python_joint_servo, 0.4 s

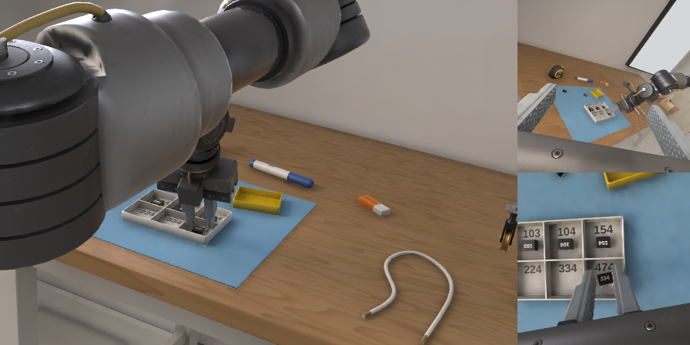R joints 97 11 -124 81 -48 -8 -28, 660 -119 29, 38 6 -92, 17 -99 0, 21. L joints 13 46 24 125 -62 8 -89, 508 321 288, 67 -74 -7, -69 -66 31, 110. Torso joints 746. Camera -209 -501 536, 87 29 -41, 36 -92 11
right.servo_j([1.693, 0.200, -2.161, 1.414, -0.839, -0.144, -0.497])
right.gripper.move(0.021)
left.servo_j([0.222, 0.798, 0.427, 2.178, -1.081, 0.135, -1.549])
left.gripper.move(0.110)
torso.move(0.746)

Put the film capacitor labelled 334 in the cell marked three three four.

right.servo_j([1.676, 0.196, -2.165, 1.402, -0.828, -0.153, -0.505])
